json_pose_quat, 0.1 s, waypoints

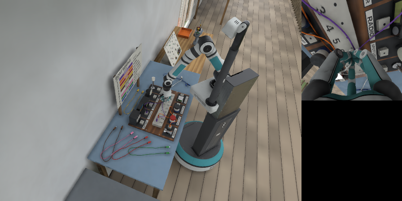R 262 394 898, 0 0 -100, 84 -55 0, 1, tips 0 -7 144, 8 -2 145, 5 7 144, -5 7 145, -9 -3 145. Base. Camera -632 1113 2196, 55 -35 -76, -49 -87 4
{"arm": {"position": [0.262, 0.394, 0.898], "rotation": [0.002, -0.879, -0.476, 0.000], "gripper": 0.001, "thumb": [0.000, -0.007, 0.144], "index": [0.008, -0.002, 0.145], "middle": [0.005, 0.007, 0.144], "ring": [-0.005, 0.007, 0.145], "little": [-0.009, -0.003, 0.145]}, "base": [0.000, 0.000, 0.000]}

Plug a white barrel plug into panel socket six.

{"arm": {"position": [0.262, 0.393, 0.893], "rotation": [0.006, -0.878, -0.478, -0.007], "gripper": 0.035, "thumb": [0.000, 0.018, 0.122], "index": [-0.029, 0.010, 0.107], "middle": [-0.017, -0.024, 0.107], "ring": [0.018, -0.024, 0.107], "little": [0.027, 0.009, 0.108]}}
